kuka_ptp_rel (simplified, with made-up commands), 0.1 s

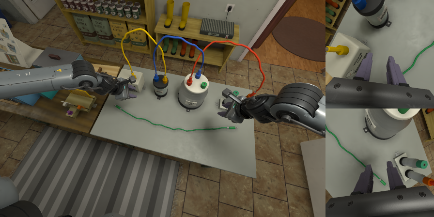R joints 104 50 -109 114 -60 -9 -102, 523 -194 202, 35 18 -92, 91 -29 29, 34. L joints 105 59 -124 112 -41 -11 -112, 537 265 146, 43 -23 -87, -86 -39 -32, 35. Torso joints 586. Base. Camera 219 15 737, 41 11 -91, 25 -97 0

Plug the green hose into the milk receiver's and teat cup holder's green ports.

R: PTP_REL {A1 0.44, A2 -1.43, A3 -1.47, A4 -0.72, A5 -2.69, A6 0.62, A7 -2.74}
L: PTP_REL {A1 -0.52, A2 -0.98, A3 0.96, A4 -0.50, A5 -4.16, A6 -0.05, A7 -2.66}
